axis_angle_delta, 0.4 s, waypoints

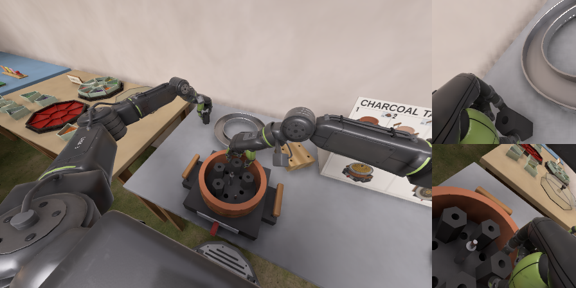R 380 74 112, -4 6 -100, 0 100 6, 17, tips 15 24 124, 15 69 125, 7 44 68, -10 41 61, -21 40 56. L 649 323 52, 5 -2 -100, -93 36 -6, 20, tips 15 -22 124, 15 -70 126, 6 -44 74, -10 -40 66, -22 -39 59. Base. Head 23 48. Camera 97 32 516, 61 26 -75, 39 -92 0

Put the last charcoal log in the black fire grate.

right position: 0.0 0.0 -0.8; rotation: -0.20 0.52 -0.83 0.6; gripper: 0.3; thumb: 0.1 0.8 -0.1; index: 0.1 -0.8 -0.2; middle: 0.0 0.0 -0.4; ring: 0.0 0.1 -0.4; little: 0.0 0.1 -0.3
left position: -0.1 0.0 0.0; rotation: -0.81 0.53 0.25 0.2; gripper: 0.2; thumb: 0.2 -1.7 -0.4; index: 0.2 1.9 -0.5; middle: 0.0 0.0 -0.2; ring: 0.0 0.0 -0.2; little: 0.1 0.0 -0.3
base: 0.0 -0.1 0.0
head: -0.1 0.0
